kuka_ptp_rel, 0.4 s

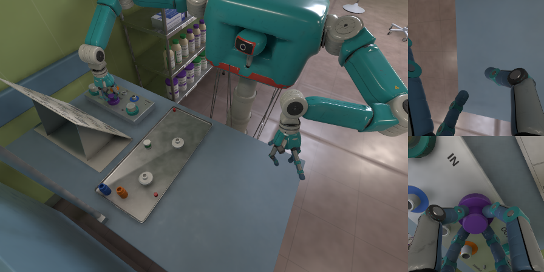R joints 59 85 -85 87 98 -61 95, 420 -541 926, 0 0 -100, 12 -99 0, 26, tips 0 -22 123, 20 0 123, 0 18 123, -19 0 123. L joints 58 56 -63 123 -124 103 25, 418 272 993, 27 28 -92, 66 -75 -4, 36, tips 0 25 124, 96 0 108, 0 -24 123, -96 0 108. Torso joints 538. Base. Camera 847 161 1578, -54 -25 -81, -46 88 3

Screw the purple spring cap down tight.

R: PTP_REL {A1 -0.01, A2 -0.02, A3 0.00, A4 -0.05, A5 0.02, A6 0.00, A7 -0.04}
R: GRIP(39.6)
R: SET_thumb({thumb_x 0.0, thumb_y -6.7, thumb_z 0.4})
R: SET_index({index_x 9.6, index_y 0.0, index_z -0.2})
R: SET_middle({middle_x 0.0, middle_y 11.5, middle_z -0.2})
R: SET_ring({ring_x -11.3, ring_y 0.0, ring_z -0.3})
L: GRIP(36.2)
